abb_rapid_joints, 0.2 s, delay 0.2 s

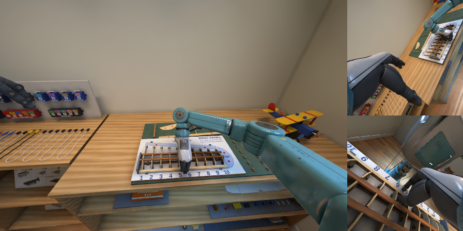R joints 84 32 -79 78 113 -104 -112, 450 -171 39, -3 4 -100, -95 32 5, 7, tips 15 31 124, 16 63 126, 7 43 72. L joints 105 51 -43 98 95 -103 10, 478 257 368, 0 0 -100, -76 65 0, 96, tips 15 12 123, 21 -106 124, 4 -106 125. Torso joints 252. Base. Head -19 32. Camera 175 -29 489, 81 -27 -52, -32 -95 0
T_ROB_R: MoveAbsJ [83.7,31.9,-79.0,78.2,113.1,-104.5,-112.1], vmax, fine, tool0;
T_ROB_R: g_MoveTo 7.1;
T_ROB_R: Set_thumb [15.2,30.9,124.4];
T_ROB_R: Set_index [15.5,63.1,125.8];
T_ROB_R: Set_middle [6.7,43.0,72.1];
T_ROB_L: MoveAbsJ [104.6,51.3,-42.9,98.3,95.4,-103.1,9.7], vmax, fine, tool0;
T_ROB_L: g_MoveTo 96.0;
T_ROB_L: Set_thumb [15.2,12.0,123.1];
T_ROB_L: Set_index [21.2,-105.7,124.2];
T_ROB_L: Set_middle [4.1,-106.2,125.3];
Set_torso [252.3];
Set_base [0.0,0.0,0.0];
Set_head [-18.8,31.6];

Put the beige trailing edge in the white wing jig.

T_ROB_R: MoveAbsJ [84.7,32.2,-78.2,78.9,114.1,-105.5,-110.8], vmax, fine, tool0;
T_ROB_R: g_MoveTo 7.3;
T_ROB_R: Set_thumb [14.9,30.8,124.4];
T_ROB_R: Set_index [15.4,62.9,125.8];
T_ROB_R: Set_middle [5.7,43.1,73.7];
Set_base [0.0,-0.2,0.0];
Set_head [-18.7,31.6];
